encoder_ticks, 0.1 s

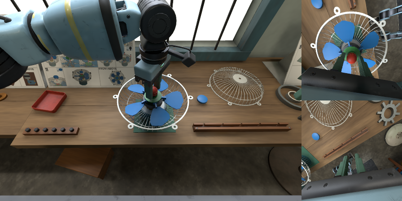R joints 152 75 -107 115 -76 100 59, 422 -393 997, -1 0 -100, -33 -94 0, 21. L joints 126 11 -88 89 96 -93 137, 495 -8 939, 0 0 -100, -86 51 0, 40. Torso joints 364. Base. Head 0 52. Camera 204 0 1258, 62 0 -79, 0 -100 0
3777,2900,834,3359,1178,3181,2724,21,3478,2172,1044,3056,3136,989,3608,40,364,0,0,2048,2048,2640

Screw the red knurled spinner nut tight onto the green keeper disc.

3776,2900,834,3359,1178,3180,2724,21,3478,2172,1044,3057,3136,989,3608,0,364,0,0,2048,2048,2640
